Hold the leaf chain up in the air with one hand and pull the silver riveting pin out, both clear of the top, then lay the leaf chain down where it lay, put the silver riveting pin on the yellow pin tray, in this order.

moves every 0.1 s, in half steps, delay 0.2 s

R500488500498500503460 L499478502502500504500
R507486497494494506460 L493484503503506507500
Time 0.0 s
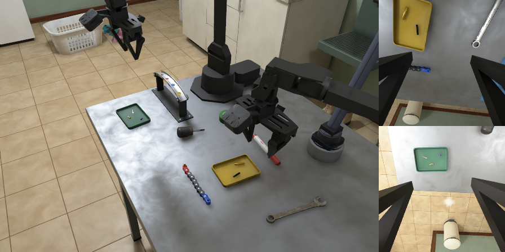C540 R454609463501600501554500416065 L540634387501600499553499415066

R515484491488486507460 L483492504504514512496
R526486481480476509460 L471500508504524519500
R536488471472468510500 L460506510504530527497
R537494465469462511500 L454504513506536530500
R537498462469460511500 L451502516507538533500
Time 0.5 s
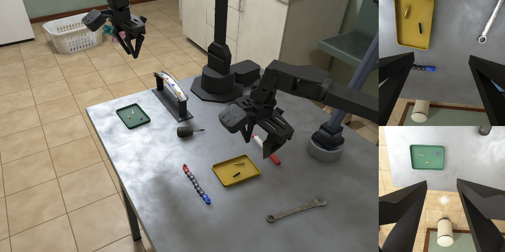C540 R456609461500600494562496422025 L536637387495600500543502410059

R535498461469460511500 L449500517507540533500
R538498460470460509500 L447500516507538533495
R538496460468460508500 L447502516507538533500
R538496460468460508500 L447506516508538532500
R538496460467460510500 L445506515508538532500
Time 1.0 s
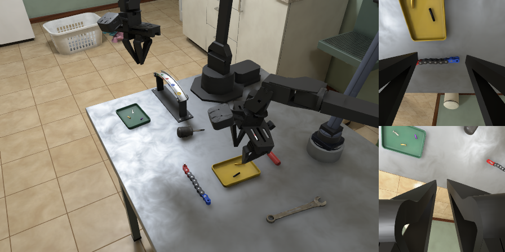C540 R464612452500596473584485448012 L526644391476597508511511401054

R539496458467460510500 L445508515508538532495
R542496458467460510500 L445512515506538530500
R542496458468460508500 L445516515506538530500
R541494460468460508500 L446518517506538530500
R539494461468460508500 L446518517506538530495
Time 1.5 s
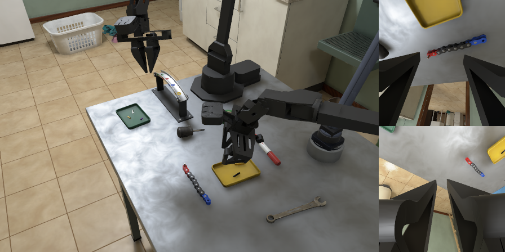C540 R470614445506590457595482475012 L517648394463591519483514402049

R539500461470460506500 L445514519506538530500
R539508458471462505500 L441506521508538532500
R537512457472462503500 L441504521508536532500
R537512457472462503500 L439500520510536533495
R536512459472460503500 L440500518510536533500
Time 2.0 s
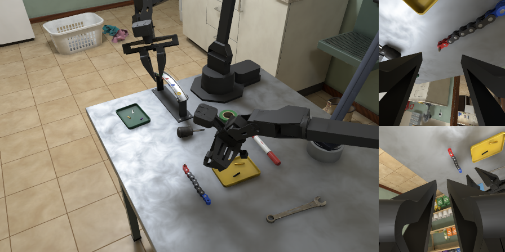C540 R477617437517581444598484507012 L507654398454582534452509413044

R538508460472460503500 L440502518510536533500
R537504462475464503500 L444500516509532530500
R533502467477470502500 L450496515510526525500
R527500477483478501500 L462490511508518517500
L475482510507510512500
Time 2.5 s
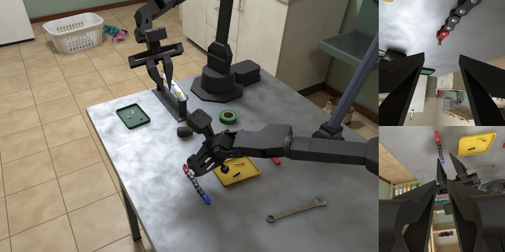C540 R484620430531572438593491536012 L498659401451572549430500429039

L484478506
R505496496497498498500
hold
hold
L491478506
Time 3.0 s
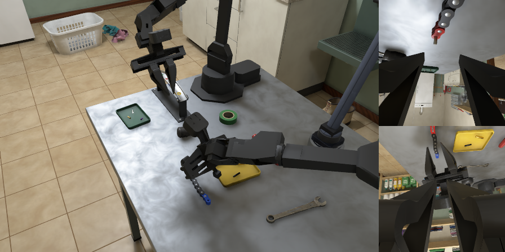C540 R486620429535569437591493541012 L495660402451570552427500432039

L491484511501500503500
L489494517499500502500
L488502523497500501500
L487508527497502501500
L487512527
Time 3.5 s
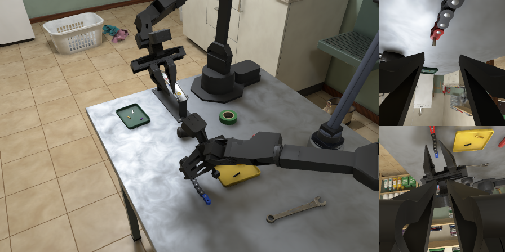C540 R486620429535569437591492541012 L494662403452571551427500431039

L486512522499502502500
L485510516
L489510510
L496512507501500503500
L498506506
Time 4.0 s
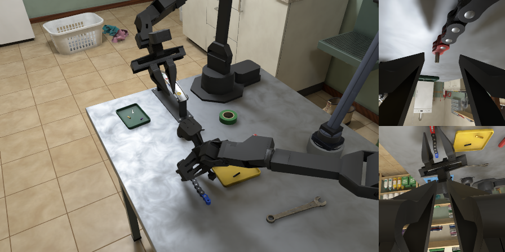C540 R486620429535569437591492541012 L493670406454573550427500432039

L500500507
hold
L500490507501500503461
hold
hold
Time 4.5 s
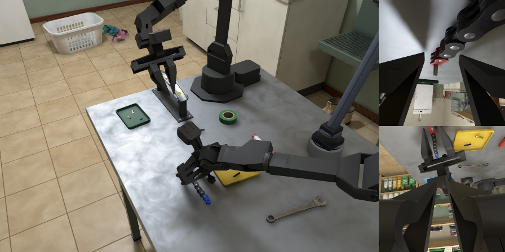C540 R486620429535569437591492541012 L492672406453573550427499432034

L504490512502502501500
hold
hold
hold
hold
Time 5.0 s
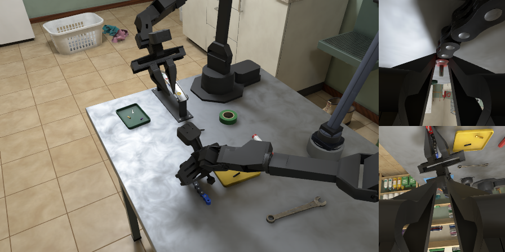C540 R486620429535569437591492541012 L492672406453573550427499432013

R510498488 L500462507510500507500
R520502477 L497436505519500515500
R534508462496500499500 L496414502530500520500
R542512453496498499500 L493392500537498524500
R547514449496498499500 L487364494539494525500
R548514448496498499500 L489342491535494523500
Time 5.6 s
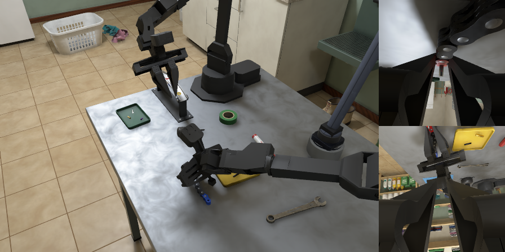C540 R489622425535569436591493542012 L493671406451567556425501434013

R548514448494498498500 L507330490526502519500
R546512447 L527328491516514515500
R544506443493498500500 L551338495510526511500
R541500441490498501500 L565352495506534509500
R537496443 L566370493506536509500
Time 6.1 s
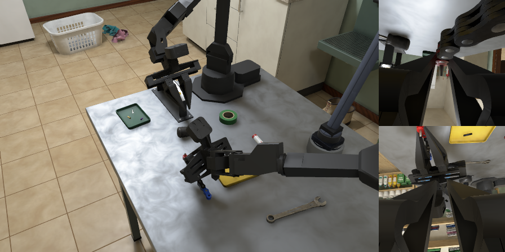C540 R499626414537567436590493544012 L497651404450554568422505438013

R527492451 L556386491506530509500
R517490466492500502500 L536406492506520509500
hold
hold
hold
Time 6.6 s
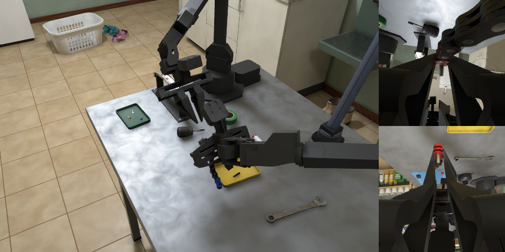C540 R505628407538566434589494545012 L507641403464553577412506454013

R503500492497500501500
R505514492498500496500
R509526489497500493500
R510534488498500492500
R509530487497502493500
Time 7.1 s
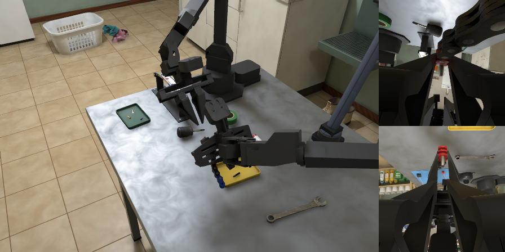C540 R505629406538565434589494545012 L508641403465553577411506455013

R509524487497502493500
R507514490
hold
R502498497
hold
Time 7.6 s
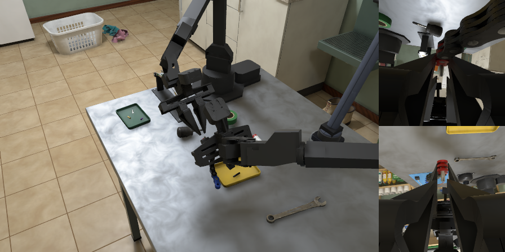C540 R506636405540563433589491545012 L508641403465553577411506455013

R502494497
R505496492497500501500
R509498487
R511498483494500501500
R509496482494500501497
R507494485
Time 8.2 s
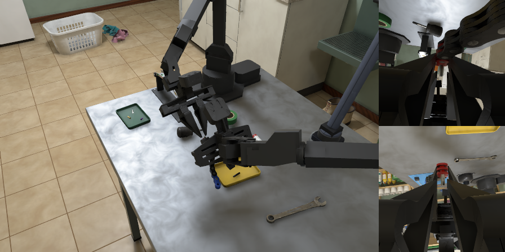C540 R507637403540563433589490545012 L508641403465553577411506455013

R505494489
hold
hold
hold
R499490494497500501493
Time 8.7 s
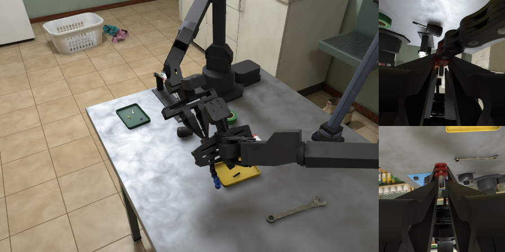C540 R508637402540562433589491545008 L508641403465553577411506455013

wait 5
R503480492494500501500 L502454504502500508500
R504472491 L506468506501502506500
R505466489492498502500 L508478510
R506458487 L510488514501504503500
R504446486489498502500 L511494517
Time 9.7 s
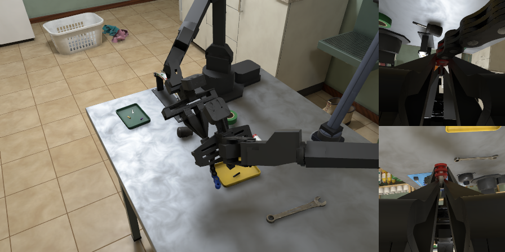C540 R508638402540562433589490545004 L508641404465553577411506455013

R502434487486500503500 L510500518499504502500
R499424490 L505506518
R496418495490500505500 L501508517501502503500
R494432498 L497498512
L492486505503498507500
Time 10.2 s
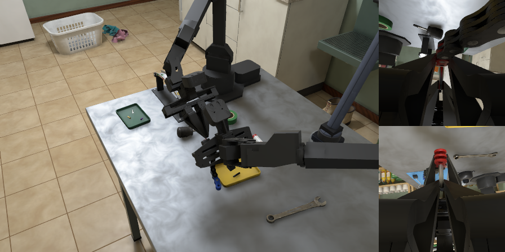C540 R509633401540561432589491545004 L509644404466554577411507456013

R495460497
hold
R497464498 L492482502
R493464510494500501500 L479488503504492505500
R489460524496500502500 L462500504506484506500
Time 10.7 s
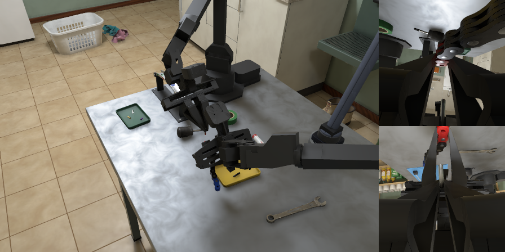C540 R508630402540562433589492545004 L508645405466554577411506456013

R482448536499496509500 L442512505506474509500
R478438545504492517500 L435524505506470509500
R485442545511486524500 L441524507505472508500
R488444540512482529500 L451518506506476506500
R494454539517480533500 L458508506503480507500
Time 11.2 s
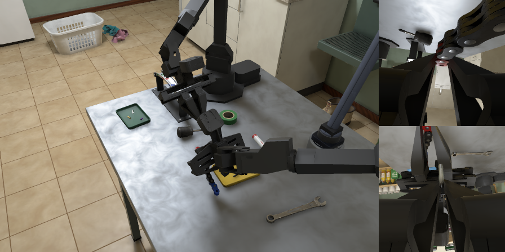C540 R506626408540566436588493548004 L501653405455553572417505444013

R497458538519478534500 L461504505503484507500
R498460537519478534500 L462504507498486506500
R498462537517480533500 L466506509495488504500
R494462534514482530500 L474508514486492500500
R496464528511486526500 L482510517478498497500
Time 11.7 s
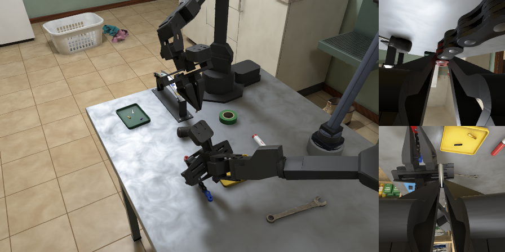C540 R505622416533582454581501559004 L494661405446553565425506434013

R495466518 L488508518474502495500
L492506516475504498500
L495510508481502500500
L495514504489502502510
L494506501
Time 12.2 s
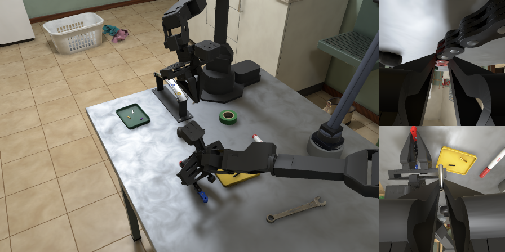C540 R504621421526590465576504565004 L492668407449566555428502431013

hold
hold
hold
L492480505502500504492
hold
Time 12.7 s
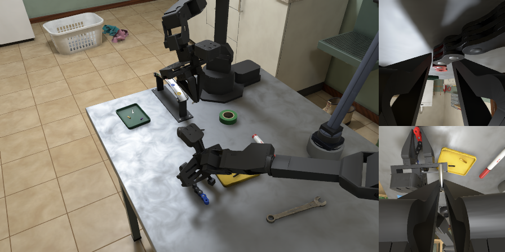C540 R504621421526590465576504565004 L492672407450568553427499432023

hold
L496480507502500504500
hold
hold
L495462508497500501507
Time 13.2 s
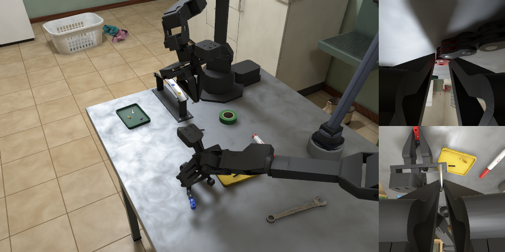C540 R504621421526590465576504565004 L492672406449568553427499432015

L495440508494500498500
L493404510
R502476497495498504500 L496380507498502506500
R510494488502494508500 L503390485500502507500
R521516475510488514500 L507398459503500509506
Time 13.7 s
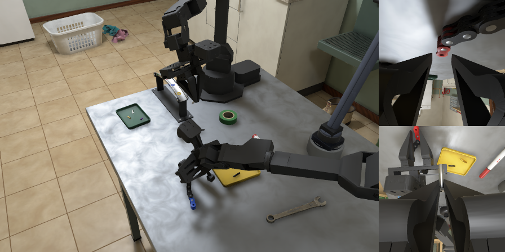C540 R504621421526590465576504565004 L492667406452572550428500431022

R533538464517484521500 L515398429
R540548457522480529500 L518406402505496510503
R545548453523478531500 L521406387
R546548451523476534500 L524408382506496509504
R545548453525476535500 L531412386505498508500
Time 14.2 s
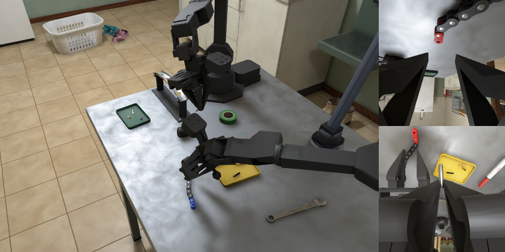C540 R508629416517596478569504572004 L496660396453573550426499433031

R544548455525478535500 L533416390505498508503
R544546455525478535500 L536418392
R545544453523478534500 L538422398
R544552455523478531500 L534428407
R539560458518482528500 L527434425
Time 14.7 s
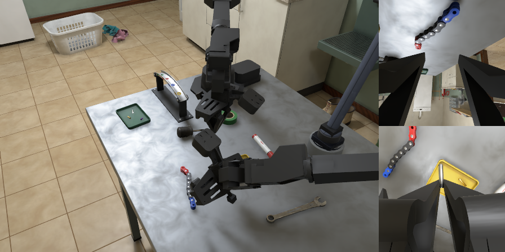C540 R518641408496600499556503583004 L503652373452572550426498432038

R527562472513488520500 L519442453
R514554485 L510450478503500507503
R503532492501496506500
R499514494
L499456502
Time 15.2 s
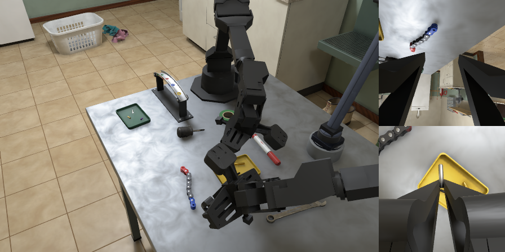C540 R524655403481598510547500588004 L508648361452572550427499432041

hold
hold
hold
R506500499498500499500
R511510498
R516522498
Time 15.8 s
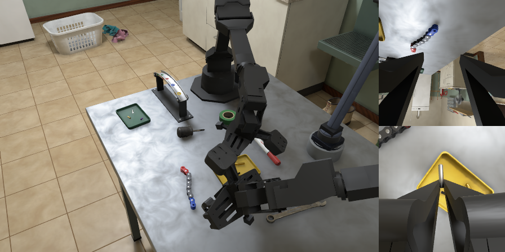C540 R524657402480598510546500589004 L508648361453572550427499432041

R518534498497500498500
R517540499
R513542499
R510542499
R506540499
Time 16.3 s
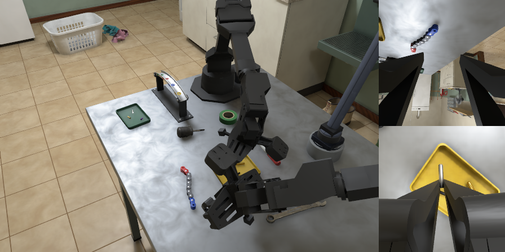C540 R527664403481598510546500589004 L508648361453572550427499432041

R506536499
R504530498498500499510
R502518497498500499509
hold
hold
